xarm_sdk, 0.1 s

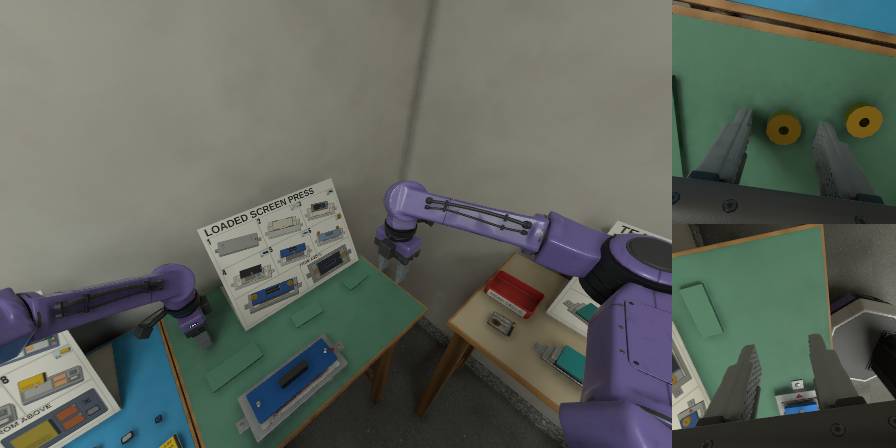R 510 -291 175, 0 0 -100, -93 -38 0, 44. L 576 201 24, 0 0 -100, 93 37 0, 55. Base. Camera 133 -26 669, 75 -24 -62, -30 -95 0
right.set_servo_cartesian([510.0, -291.2, 175.0, 179.8, -0.2, -68.0])
right.set_gripper_position(394)
left.set_servo_cartesian([576.3, 200.5, 24.3, 179.9, -0.1, 111.5])
left.set_gripper_position(498)
base.move(0.0, 0.0, 0.0)

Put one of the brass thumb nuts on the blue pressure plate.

right.set_servo_cartesian([509.9, -291.2, 175.0, 179.8, -0.2, -68.0])
left.set_servo_cartesian([576.1, 200.9, 16.8, 179.8, -0.1, 111.5])
base.move(-0.1, 0.0, 0.0)
